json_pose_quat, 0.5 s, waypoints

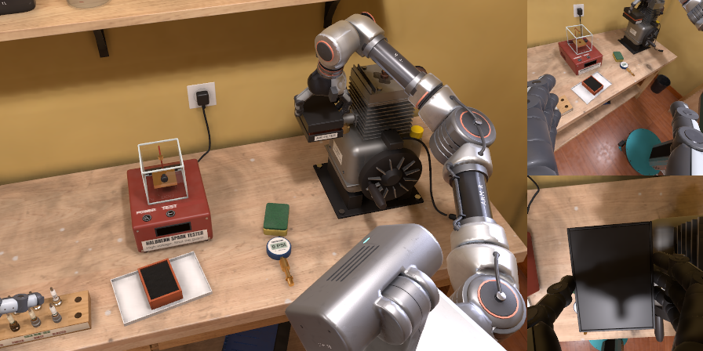R 714 -432 1192, 29 -11 -95, -34 -94 0, 87, tips 0 -55 145, 23 49 146, 0 50 146, -23 50 147. L 454 377 1364, 34 -81 -48, -87 -46 16, 126, tips 0 76 145, 23 -74 147, 0 -74 147, -23 -74 147. Base. Camera -160 318 2012, 62 -41 -68, -56 -83 -1
{"right": {"position": [0.714, -0.432, 1.192], "rotation": [0.027, 0.972, -0.173, 0.155], "gripper": 0.087, "thumb": [0.000, -0.055, 0.145], "index": [0.023, 0.049, 0.146], "middle": [0.000, 0.050, 0.146], "ring": [-0.023, 0.050, 0.147]}, "left": {"position": [0.454, 0.377, 1.364], "rotation": [0.318, 0.757, -0.409, 0.398], "gripper": 0.126, "thumb": [0.000, 0.076, 0.145], "index": [0.023, -0.074, 0.147], "middle": [0.000, -0.074, 0.147], "ring": [-0.023, -0.074, 0.147]}, "base": [0.000, 0.000, 0.000]}

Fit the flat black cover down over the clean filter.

{"right": {"position": [0.715, -0.432, 1.181], "gripper": 0.072, "thumb": [0.000, -0.038, 0.145], "index": [0.023, 0.040, 0.146], "middle": [0.000, 0.040, 0.146], "ring": [-0.023, 0.040, 0.147]}}
